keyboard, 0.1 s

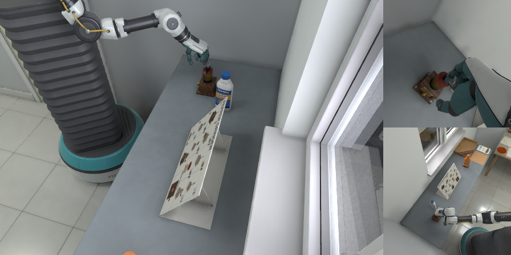R 16 719 1011, 0 100 0, 100 0 -3, 27, tips 15 16 124, 16 72 125, 6 44 74, -10 40 66, -21 39 59. Base. Camera 873, -1 75 66, 100 2 0

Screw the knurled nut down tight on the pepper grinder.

> d4 f1 w1
